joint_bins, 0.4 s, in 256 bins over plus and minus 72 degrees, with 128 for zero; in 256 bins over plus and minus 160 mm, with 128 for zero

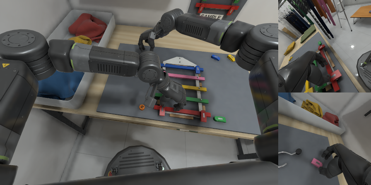R joints 92 27 -99 65 97 -43 -8, 648 -102 60, 0 0 -100, 72 69 0, 32, tips 15 24 125, 24 70 126, 6 71 126, -10 40 66, -21 39 59. L joints 92 6 -101 101 94 -44 -14, 308 -158 56, 0 0 -100, 27 96 0, 32, tips 16 -23 124, 24 -70 126, 7 -70 125, -10 -40 66, -21 -39 59. Torso joints 249. Base. Head -5 54. Camera 104 -8 522, 51 -5 -86, -9 -100 1

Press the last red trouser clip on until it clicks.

128 128 128 127 129 128 127 85 128 128 128 128 128 128 128 128 128 128 128 128 128 128 128 125 128 127 126 126 129 127 86 128 128 128 128 128 128 128 128 128 128 128 128 128 128 128 128 128 128 128 128 128
